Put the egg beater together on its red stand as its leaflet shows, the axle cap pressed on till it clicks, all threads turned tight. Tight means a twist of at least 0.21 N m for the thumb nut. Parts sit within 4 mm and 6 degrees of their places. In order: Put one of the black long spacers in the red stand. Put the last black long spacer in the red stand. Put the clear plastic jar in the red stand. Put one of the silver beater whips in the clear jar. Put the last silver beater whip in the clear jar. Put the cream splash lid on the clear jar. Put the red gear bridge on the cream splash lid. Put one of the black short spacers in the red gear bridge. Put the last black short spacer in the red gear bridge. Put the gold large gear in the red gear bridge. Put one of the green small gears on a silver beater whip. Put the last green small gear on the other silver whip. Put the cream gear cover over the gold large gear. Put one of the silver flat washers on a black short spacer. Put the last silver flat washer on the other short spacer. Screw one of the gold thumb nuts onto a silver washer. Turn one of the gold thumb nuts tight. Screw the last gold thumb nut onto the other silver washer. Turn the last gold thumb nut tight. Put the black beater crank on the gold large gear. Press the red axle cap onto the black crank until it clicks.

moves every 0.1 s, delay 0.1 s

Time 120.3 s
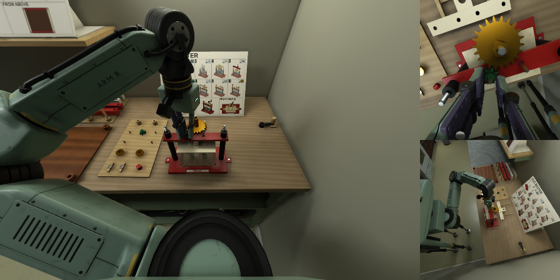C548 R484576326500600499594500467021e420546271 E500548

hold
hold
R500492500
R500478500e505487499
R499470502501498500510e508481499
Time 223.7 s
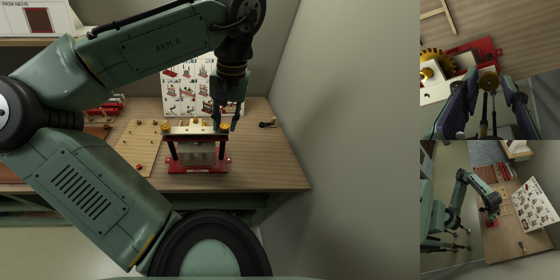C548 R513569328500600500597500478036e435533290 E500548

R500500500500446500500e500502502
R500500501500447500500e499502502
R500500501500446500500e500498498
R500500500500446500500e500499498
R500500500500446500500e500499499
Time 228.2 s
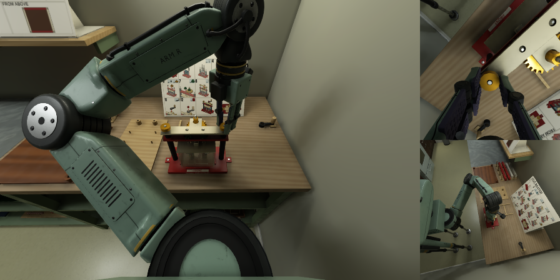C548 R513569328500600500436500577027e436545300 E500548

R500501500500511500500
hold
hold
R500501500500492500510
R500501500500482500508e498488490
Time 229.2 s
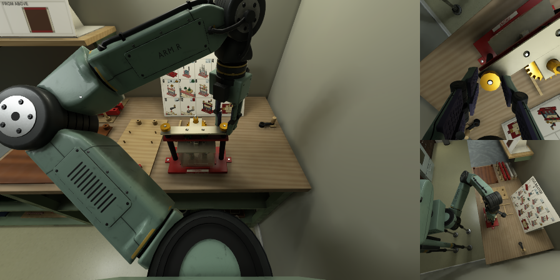C548 R513569328500600500414500551035e435537294 E500548

R500500500500449499500e499496495
R500500500500449500500e500500500
R500500500500449500500e500499498
R500499500500448500500e499501500
R500500499500449500500e499502501
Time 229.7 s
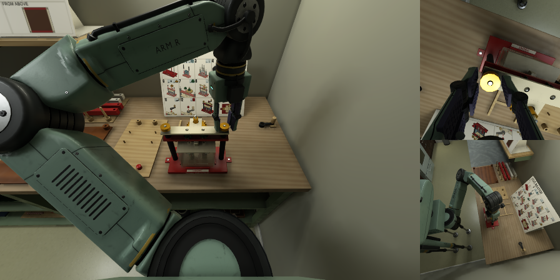C548 R513569328500600500408500460035e435533289 E500548

R500500500500449500500e499502502
R500500500500449500500e500500500
R500500500500449500500e500498498
R500500500500448500500e500500500
R500500500500449500500e500501501
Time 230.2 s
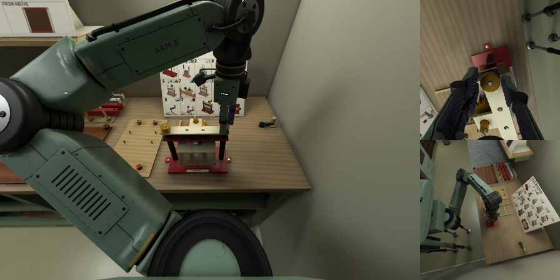C548 R513569328500600500479500402035e435533289 E500548

R500500500500450500500e500502502
R500500499500449500500e500501501
R501500499500448500500e501498499
R500500500500448500500e501496497
R500500500500449500500e500499500
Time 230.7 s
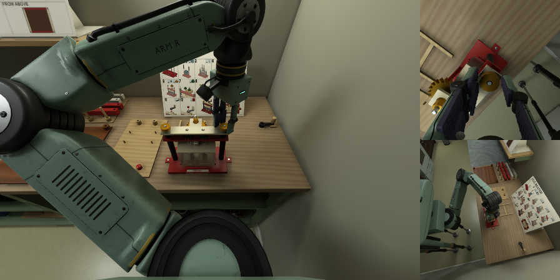C548 R513569327500600500568500427035e435533290 E500548

R500500500500449500500e500504504
R500500500500452500500e500502502
R500500501500471500500
R500500500500490500500
hold
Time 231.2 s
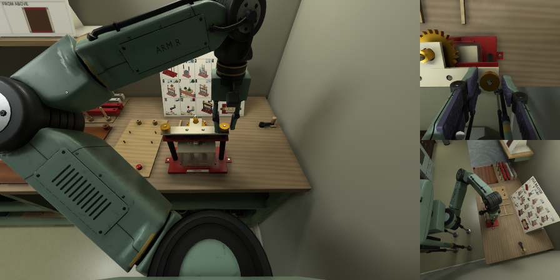C548 R513569328499600500600501500035e435533290 E500548

hold
R500500500500508499480
R500500500500518500500
R500500500500533500500
R500500500500547500500e501526522
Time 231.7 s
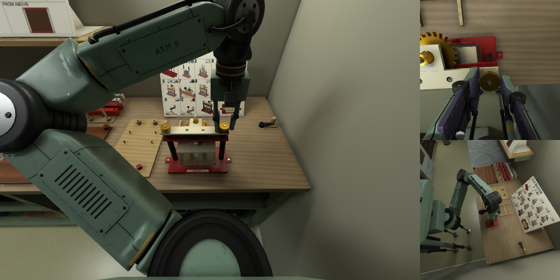C548 R513569328500600500599500489028e435535291 E500548

R500500500500554500500e501518515
R500500500500554500500e501504504
R500500500500555500500e500498498
R500500500500555500500e500499499
R500500501500556500500e500497498
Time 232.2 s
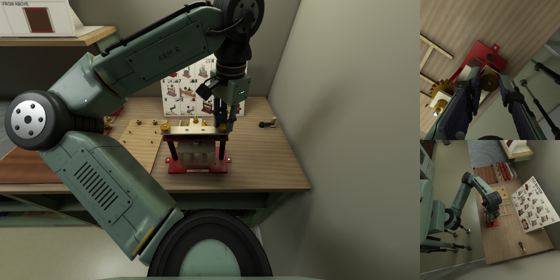C548 R513569327500600500549500413027e435542297 E500548

R500500501500555500500e500500500
R500500501500554500500e500503503
R500500501500555500500e500502502
R500500501500555500500e500498498
R500500501500555500500e500499499
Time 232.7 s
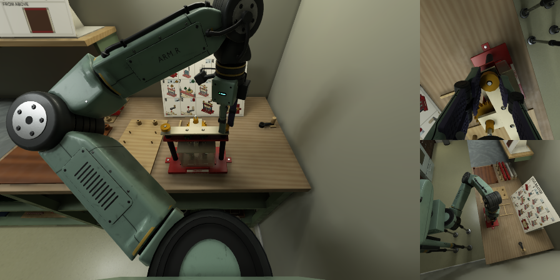C548 R513569328500600500450500413027e435542297 E500548

R501500501500555500500e501502503
R501500500500556500500e500501502
R501500499500556500500e499501500
R501500499500553500500e500499499
R500500499500535500500e500498498
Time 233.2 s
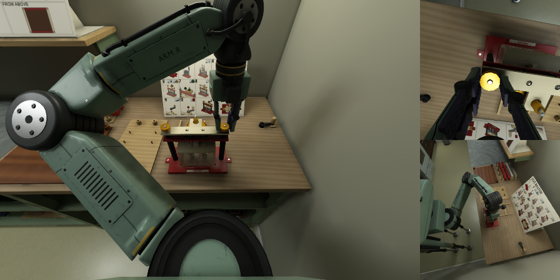C548 R513569328500600500400500495027e435542297 E500548

R500501498499516500500
hold
hold
R500500499500492500516
R500500499500482500500e499488489
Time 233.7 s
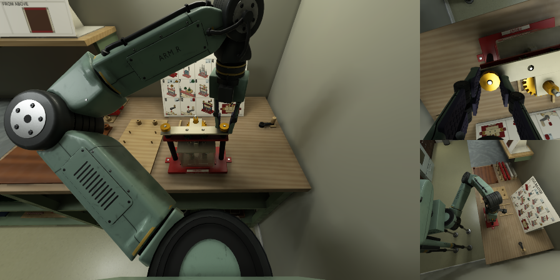C548 R513569328500600500404500527028e435542297 E500548

R500500500500469500500
R500500500500457500500
R500500500500452500500e500485487
R500498500500456500500e500497498
R500490500500472499500e501501503
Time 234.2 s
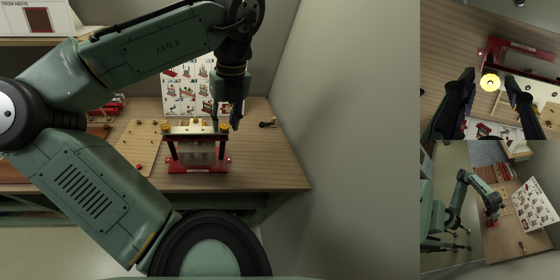C548 R513569328500600500406500466045e435533290 E500548

R502482501500489499503
R509482505500496500500
R519486510500494501500e519491517
R529494517500488501500e525496528
R535502523500483500500e529503535
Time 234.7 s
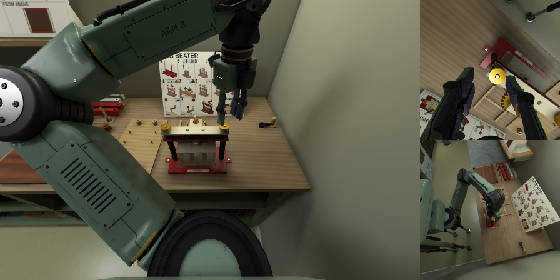C548 R517562330500600500420500440048e440531295 E500548

R537508526500481500500e531503533
R537513528501481500500e531508533
R535516529501480500500e529507529
R532520530501480499500e528503522
R529522530501481499500e526508521
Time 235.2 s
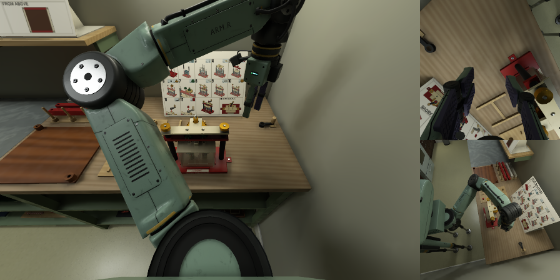C548 R536566344499600499445499416048e457533312 E500548

R527523530501481499500e526516524
R527526531501481500500
R526527531501480500500
R525527530501480499500
R524528529501481499500
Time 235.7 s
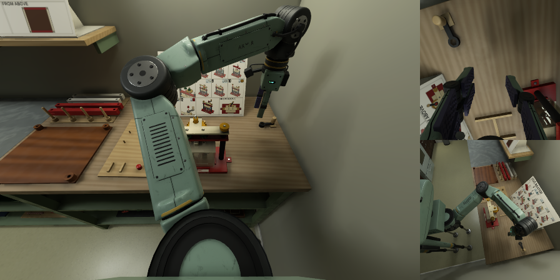C548 R551579359499600499478499402048e472538323 E500548

R524530529501481500500
R524530528501482500500e527511512
R522528524501485500500e524510509
R518525519501490499500
R510516511501495499500
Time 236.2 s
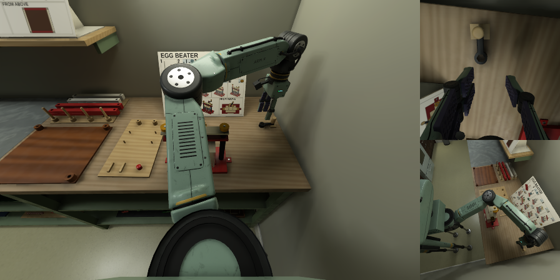C548 R564594374499600499511499401048e487545330 E500548

R503506504
hold
hold
hold
Re500490496
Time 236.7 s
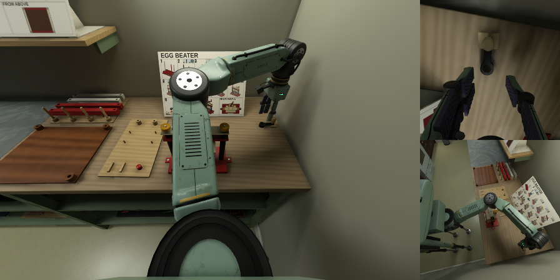C548 R567598376500600500516500401048e489547331 E500548

Re503480493
Re504477491
Re504481492
hold
hold
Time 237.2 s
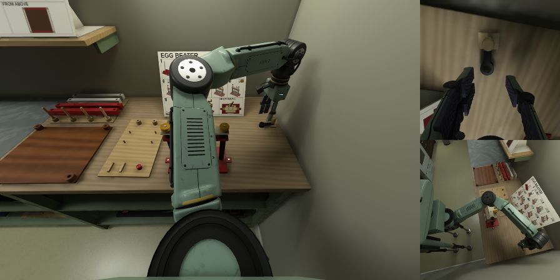C548 R567598376500600500516500401048e491539328 E500548

hold
R500512503500503500500e498512505
R500524505500506500500e497524510
R500529504500505500500e495529511
R501527501e495526509
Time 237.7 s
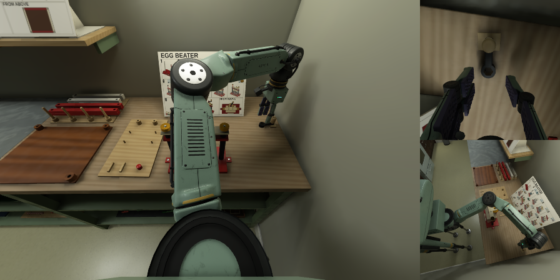C548 R567603378500600500511500401048e490543330 E500548

R500521500e496518506
R500515500
R500508500
hold
hold
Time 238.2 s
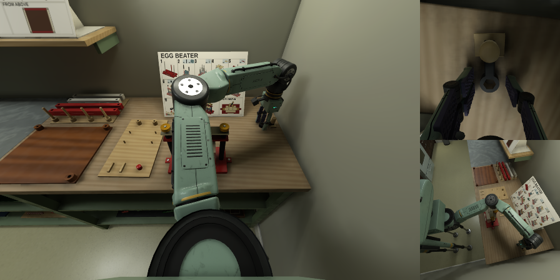C548 R567613378500600500510500400048e489552332 E500548

R500500500500500500467
hold
hold
hold
hold
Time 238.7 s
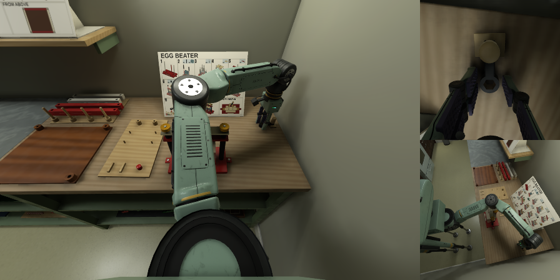C548 R567613378500600500510500400033e489552333 E500548

hold
hold
hold
hold
hold
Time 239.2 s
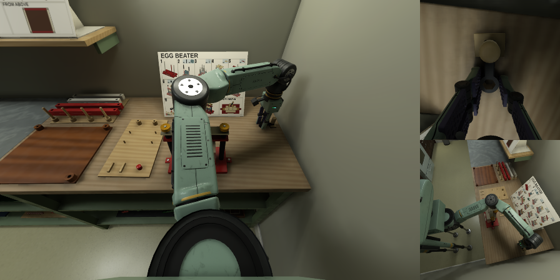C548 R567613378500600500510500400026e489552333 E500548

R500495500
R498489499
R489480494500497500500
R478474488500493500500
R469471484500489500500e468491489
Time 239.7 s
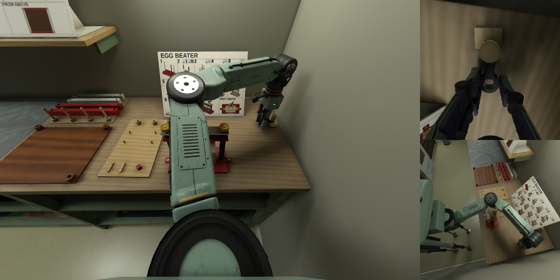C548 R564607376500600501513501401026e487549331 E500548

R464470481499486500500e464491486
R462471480499485500500
R461471480499485501500
R461471481499485501500e468494483
R462471482499485500500e468497482
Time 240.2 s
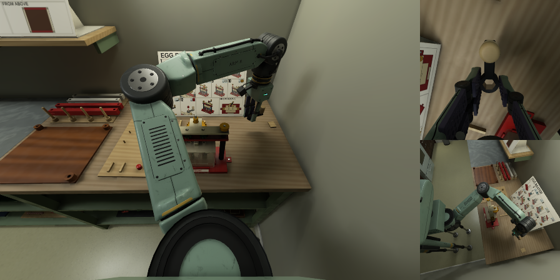C548 R544591366500600501538501407026e467542323 E500548

R461471482499484500500e470491478
R460469481499484501500e472485473
R460470481499485501500e474484471
R461471481499485500500e475486470
R460471481499484500500e476487469
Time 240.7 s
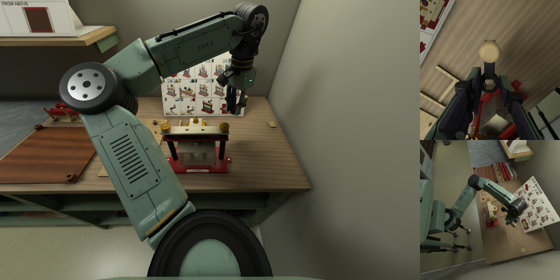C548 R523575356500600501562501422026e451537310 E500548

R459472480499485500500e477488468
R459474479499485500500e478489466
R459477477499484500500e478492464
R460484474499485501500e478495462
R462491474499487501500e479498463
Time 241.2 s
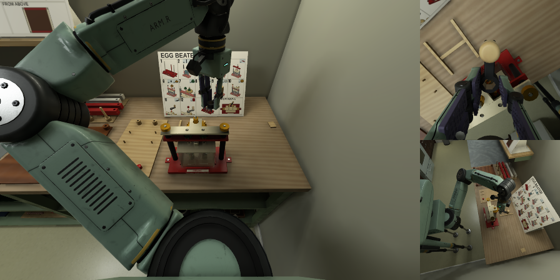C548 R501562345500600501582500443026e438531292 E500548

R472500479499492500500
R483507486
R493510493
R498509498
R499509500
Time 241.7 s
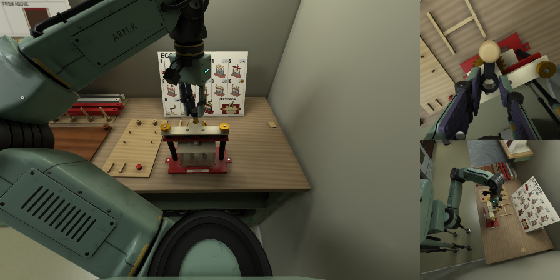C548 R491563337500600500587500451026e429533279 E500548

R500508500
hold
R500501501
hold
hold
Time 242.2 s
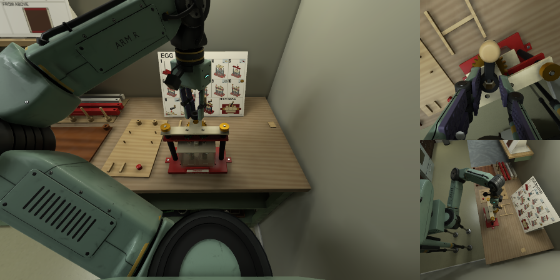C548 R491566337500600500587500451026e428535279 E500548

R500501500
hold
R500503500500500501500
R500503500
hold
hold
